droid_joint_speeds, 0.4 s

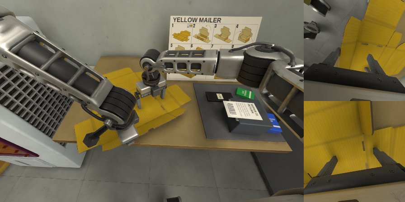R joints 79 17 -96 79 -99 79 -140, 479 -43 15, 1 0 -100, 40 -92 0, 109. L joints 112 11 -127 126 -103 62 49, 323 64 52, 24 10 -97, 89 38 26, 81. Torso joints 461. Base. Head -6 50. Camera 113 -9 450, 64 -7 -76, -11 -99 0

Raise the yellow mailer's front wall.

[0.00, 0.00, 0.00, 0.00, 0.00, 0.00, 0.00, 0.00, 0.17, 0.10, 0.01, -0.01, 0.01, 0.10, -0.12, 0.36, 0.000, 0.000, 0.000, 0.000, 0.00, 0.00]
